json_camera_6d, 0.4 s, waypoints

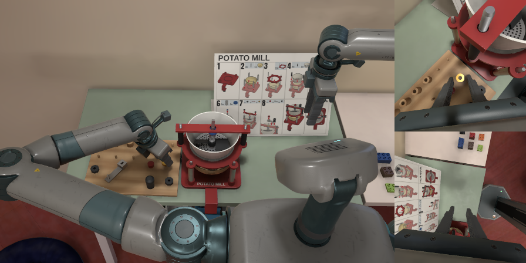R 331 -48 1179, -1 65 76, -1 76 -65, 38. L -112 91 1340, 21 41 89, 76 51 -41, 41. Base. Camera 1131, 1 -65 -76
{"right": {"position": [0.331, -0.048, 1.179], "rotation": [1.000, 0.016, 0.003, -0.010, 0.760, -0.649], "gripper": 0.038}, "left": {"position": [-0.112, 0.091, 1.340], "rotation": [0.620, -0.757, 0.206, 0.756, 0.506, -0.414], "gripper": 0.041}, "base": [0.000, 0.000, 0.000]}

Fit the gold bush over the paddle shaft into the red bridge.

{"right": {"position": [0.331, -0.048, 1.179], "rotation": [1.000, 0.017, 0.004, -0.010, 0.761, -0.649], "gripper": 0.038}, "left": {"position": [-0.107, 0.099, 1.360], "rotation": [0.620, -0.757, 0.206, 0.756, 0.507, -0.414], "gripper": 0.041}, "base": [0.000, 0.000, 0.001]}
